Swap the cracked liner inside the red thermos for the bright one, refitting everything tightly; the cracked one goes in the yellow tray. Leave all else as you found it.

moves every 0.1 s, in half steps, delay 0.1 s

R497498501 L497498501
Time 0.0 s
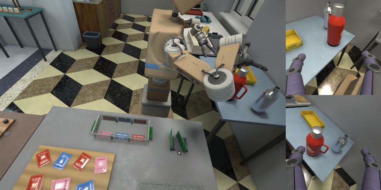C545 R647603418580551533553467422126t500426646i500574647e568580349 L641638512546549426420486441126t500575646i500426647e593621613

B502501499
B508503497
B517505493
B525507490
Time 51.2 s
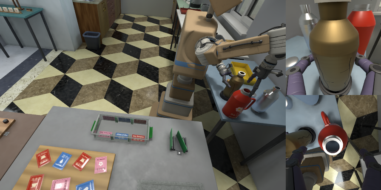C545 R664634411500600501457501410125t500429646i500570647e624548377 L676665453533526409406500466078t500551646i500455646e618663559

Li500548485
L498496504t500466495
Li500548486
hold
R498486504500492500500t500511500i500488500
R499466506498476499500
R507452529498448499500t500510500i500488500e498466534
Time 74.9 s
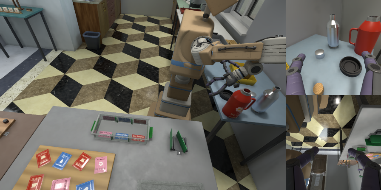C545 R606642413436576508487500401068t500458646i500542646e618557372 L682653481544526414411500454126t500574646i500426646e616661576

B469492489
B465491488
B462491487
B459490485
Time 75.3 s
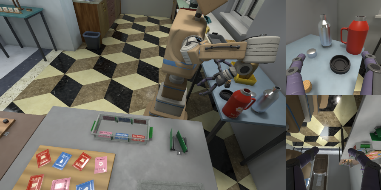C545 R591642413436576510484500401068t500458646i500542646e602557372 L669653479542526413410500457126t500574646i500426646e606661576

B454488483
B451487482
B448487482
B446487481
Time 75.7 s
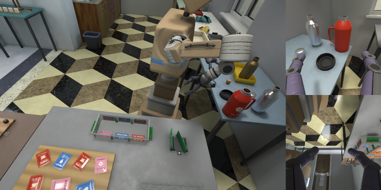C545 R568642414437576513480500402068t500458646i500542646e577557372 L650653476538526411408500461126t500574646i500426646e591661576

B443486480
B441485478
B437485477
B435485477
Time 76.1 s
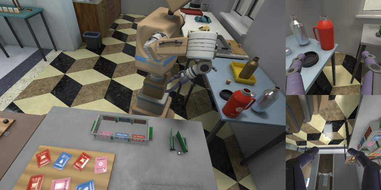C545 R540642416438576517474500403068t500458646i500542646e547557374 L625653474532526409406500466126t500574646i500426646e572661577

B433484476
B430483475
B430483475
B428482474
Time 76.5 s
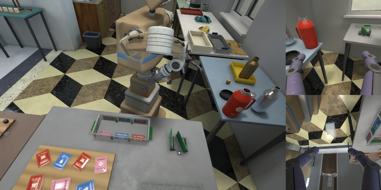C545 R507642422439577521468500405068t500458646i500542646e511557379 L595652473526526407404500473126t500574646i500426646e550661580

B427482473
B424482473
B424482473
B423481472
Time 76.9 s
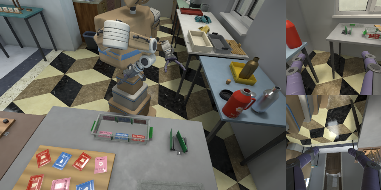C545 R470642430441576526460500408068t500458646i500542646e471557387 L563653474519526405402500480126t500574646i500426646e526661584

B420481471
B420481471
B421481472
B422481472
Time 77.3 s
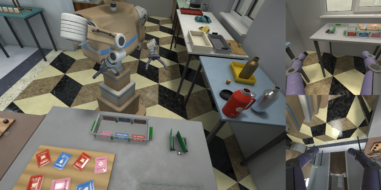C545 R433642442443576530453500412068t500458646i500542646e430557399 L528653478511526404401500488126t500574646i500426646e500661591

B421481472
B422481472
B423482472
B423482472
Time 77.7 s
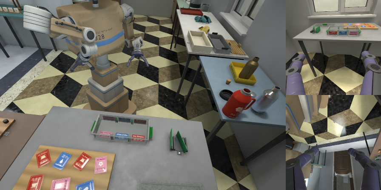C545 R396642456446576535446500416068t500458646i500542646e390557414 L494653485504526404400500496126t500574646i500426646e475661600

B424482473
B426482474
B426482473
B428482474
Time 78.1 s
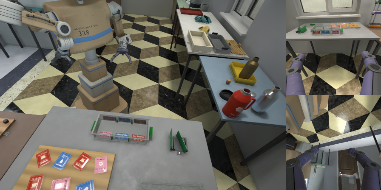C545 R362642473448576539440500420068t500458646i500542646e353557432 L463653495496526404400500504126t500574646i500426646e452661610

B429483474
B432484476
B434484477
B437484477
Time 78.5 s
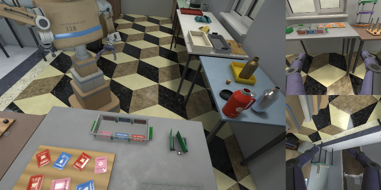C545 R331642492452577542434500425068t500458646i500542646e319557451 L433652506489526404401500511126t500574646i500426646e432661622

B440485478
B442486479
B444486480
B448487481
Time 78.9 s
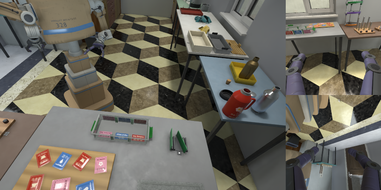C545 R306642509454576545430500429068t500458646i500542646e291557470 L408653517483526405402500518126t500574646i500426646e414661633

B450488482
B454489484
B458489485
B461490486
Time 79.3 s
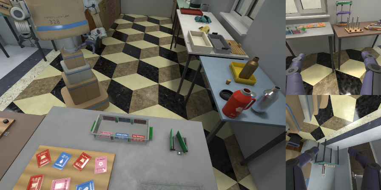C545 R286642525457577548426500433068t500458646i500542646e269557486 L388652528478526406403500523126t500574646i500426646e400661643

B465491487
B467492488
B471493490
B475494491
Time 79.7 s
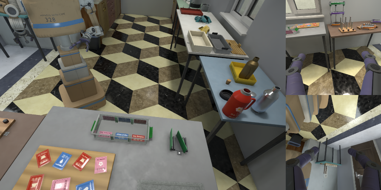C545 R272642537459576549423500436068t500458646i500542646e254557499 L375653535475526407404500526126t500574646i500426646e391661650

B480494493
B483495494
B487496495
B491498497
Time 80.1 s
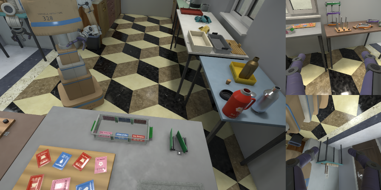C545 R264642545460576550422500437068t500458646i500542646e245557507 L366653541473526408404500528126t500574646i500426646e385661655

B495499498
hold
hold
hold
